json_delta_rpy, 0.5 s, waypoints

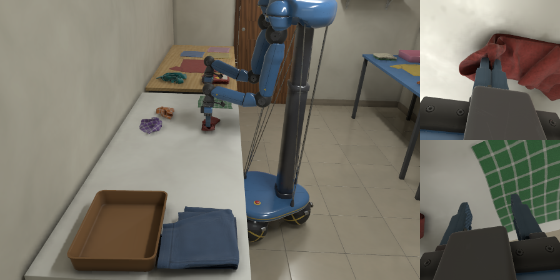R 441 -262 112, 0 0 -100, -17 -99 0, 60. L 431 137 47, 1 0 -100, -3 -100 0, 5. Base. Camera 375 2120 950, 2 -89 -45, -100 -3 2

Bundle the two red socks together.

{"right": {"position": {"x": 0.1, "y": 0.0, "z": -0.3}}, "left": {"position": {"x": -7.0, "y": -76.4, "z": 40.6}, "rotation": {"roll": 9.1, "pitch": -0.6, "yaw": -11.3}}, "base": {"forward": 0.0, "left": 0.1, "turn_left": 0.0}}
